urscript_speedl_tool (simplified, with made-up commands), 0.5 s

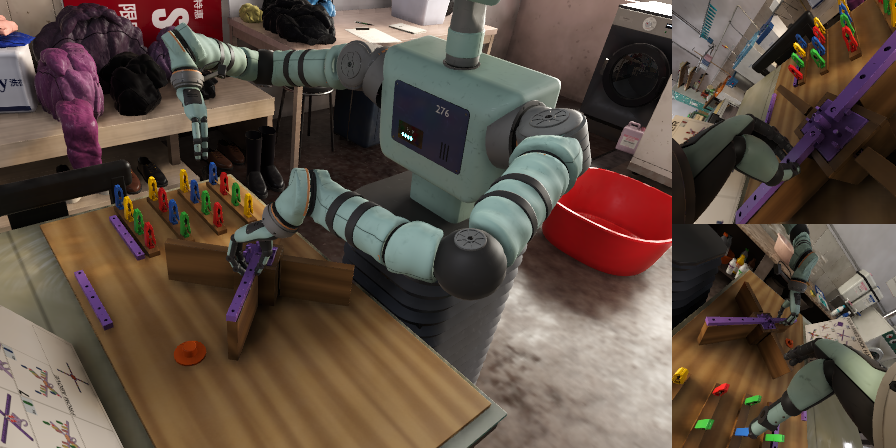R -243 476 972, 0 100 0, 31 0 -95, 81, tips 13 -10 103, 18 89 104, 3 90 105. L -100 586 712, -1 100 -6, 99 0 -15, 11, tips 12 -27 104, 18 -51 105, 4 -51 106. Base. Camera 703, 5 55 83, 100 -9 0

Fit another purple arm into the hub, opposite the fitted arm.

right: speedl(in_tool([-0.140, 0.095, 0.019, 0.00, 0.00, 0.70]), a=5)
right: rq_move(103)
right: set_thumb([0.000, 0.040, 0.003])
right: set_index([0.000, -0.042, 0.003])
right: set_middle([0.000, -0.043, 0.000])
left: speedl(in_tool([-0.001, 0.000, -0.021, 0.00, 0.00, 0.00]), a=5)
left: rq_move(201)
left: set_thumb([-0.001, 0.029, 0.008])
left: set_index([0.002, -0.016, 0.005])
left: set_middle([0.001, -0.015, 0.005])
set_base([0.000, 0.000, 0.000])
